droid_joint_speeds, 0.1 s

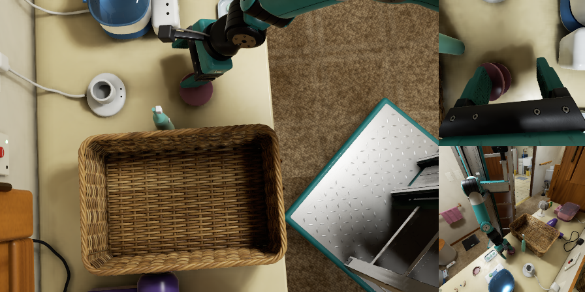R joints -25 71 86 -17 -10 153, 737 222 58, 35 48 -80, 81 -59 0, 70. Torso joints 837. Camera 500 393 1012, 9 -9 -99, -75 -66 0

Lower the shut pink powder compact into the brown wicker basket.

[0.04, 0.17, -0.14, -0.02, -0.02, -0.04, 0.26, 0.000]
